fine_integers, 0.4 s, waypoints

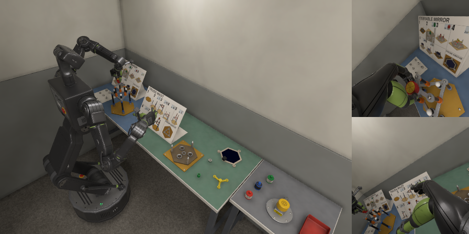R 277 -381 376, 23 92 -31, 97 -25 0, 96, tips 15 -12 123, 21 106 124, 4 106 125, -13 107 122, -28 104 102. L 442 193 296, -1 0 -100, -10 -99 0, 28, tips 15 -25 124, 24 -68 125, 7 -69 125, -10 -40 62, -21 -40 56. Base. Camera -284 -1211 1141, 55 55 -63, 73 -68 4
27719,-38137,37604,-16459,-12764,-11943,9600,1495,-1208,12305,2111,10567,12423,395,10634,12532,-1254,10671,12162,-2814,10437,10222,44154,19262,29574,-31349,1634,127,2822,1536,-2510,12400,2396,-6777,12473,663,-6888,12519,-985,-4044,6184,-2087,-3973,5575,0,0,0

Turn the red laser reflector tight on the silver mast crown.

27663,-38111,37625,-16449,-12754,-11950,9600,1492,-1200,12307,2112,10562,12425,393,10631,12533,-1256,10666,12164,-2815,10434,10224,44120,19350,29505,-28544,12955,153,1351,1716,-4931,11631,2191,-5592,12179,619,-5570,12042,-979,-4147,5742,-2087,-4024,5255,2,-20,-1
